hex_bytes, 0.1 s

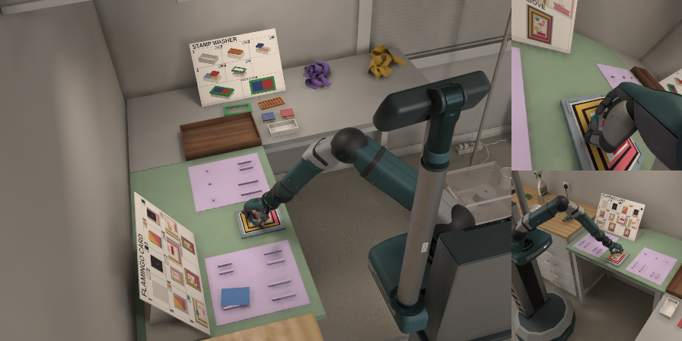R -124 1349 1215, -9 99 -7, -75 -2 66, 6, tips 18 32 107, 18 62 108, 7 43 74. Base. Camera 1360, -6 67 74, 100 9 0

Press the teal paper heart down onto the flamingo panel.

7FC80E7FF800800800F18800800800800800800800800800800800800
